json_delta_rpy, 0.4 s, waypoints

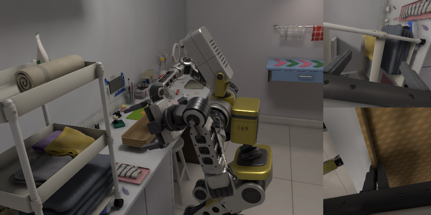R 388 -59 817, 0 0 -100, 100 -1 0, 5. L 193 562 1131, 90 -15 -41, -40 7 -91, 110. Base. Camera -159 1219 1492, 35 -86 -37, -93 -36 -6

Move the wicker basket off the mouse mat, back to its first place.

{"right": {"position": {"x": 0.3, "y": 28.1, "z": -3.5}, "rotation": {"roll": 0.1, "pitch": -0.2, "yaw": 0.1}, "grip": 0.00}, "left": {"position": {"x": -0.1, "y": 0.1, "z": 0.0}}}
